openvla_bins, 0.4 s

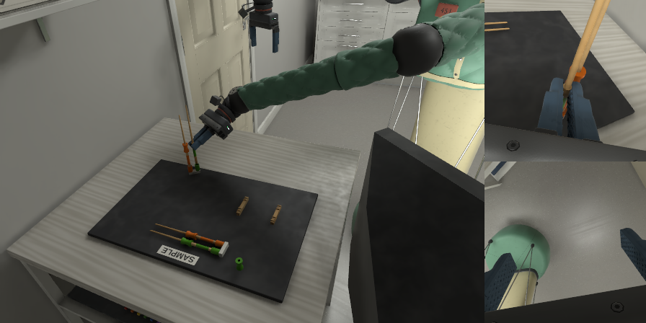R 85 -447 1242, 7 80 60, -64 -42 64, 110. L -151 -53 1006, -70 70 -15, -59 -45 66, 7. Base. Camera 1492, -6 -80 -60

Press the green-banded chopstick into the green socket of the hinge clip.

128 128 128 128 128 128 255 128 133 132 128 128 128 1 128 128 128
